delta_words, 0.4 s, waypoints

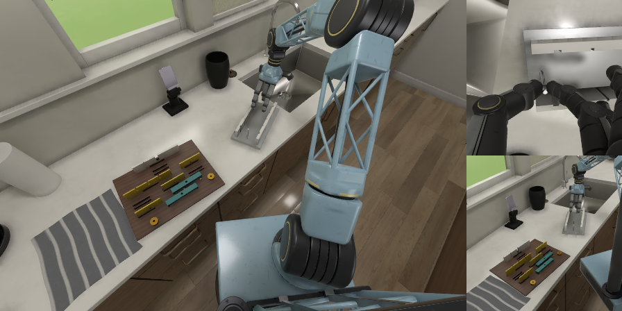R 176 671 818, -6 99 -9, -50 -10 -86, 3, tips 0 -14 175, 30 95 176, 0 12 179, -30 95 177. Camera 1677, 0 83 56, 100 0 0

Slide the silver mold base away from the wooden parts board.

R left 1 down 1 near 1 tipaway 0 open 14t500490500i500512494m500510499r500512493
